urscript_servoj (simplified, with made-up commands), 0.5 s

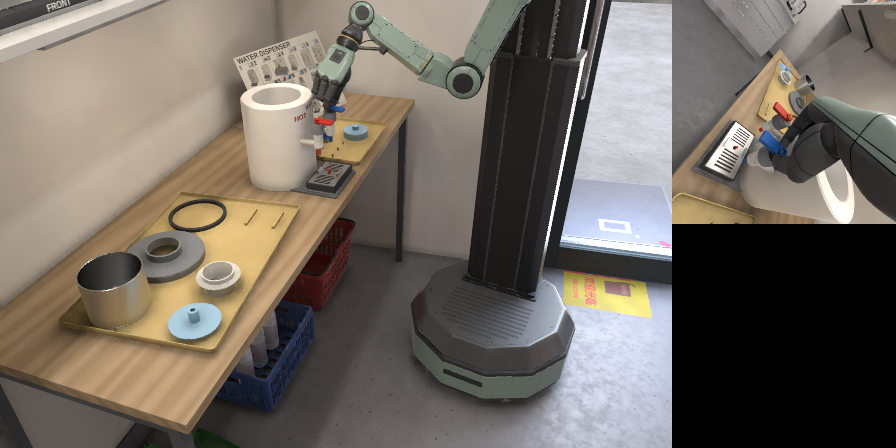R joints 78 15 108 35 -99 -73, 302 -477 1036, 3 -27 -96, 100 5 2, 3, tips 21 40 147, 21 72 148, 8 53 90, -13 48 80. Torso joints 772. Base. Camera 1676 371 1683, -71 -44 -55, -50 86 -4
servoj([1.3626, 0.2636, 1.8907, 0.6194, -1.7262, -1.2709])
rq_move(248)
set_thumb([0.021, 0.040, 0.147])
set_index([0.021, 0.072, 0.148])
set_middle([0.008, 0.053, 0.090])
set_ring([-0.013, 0.048, 0.080])
set_torso([0.772])
set_base([0.000, 0.000, 0.0000])

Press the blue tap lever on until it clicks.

servoj([1.3637, 0.2812, 1.9156, 0.6244, -1.7611, -1.2462])
rq_move(255)
set_thumb([0.021, 0.043, 0.147])
set_index([0.021, 0.068, 0.147])
set_base([0.000, 0.000, 0.0003])
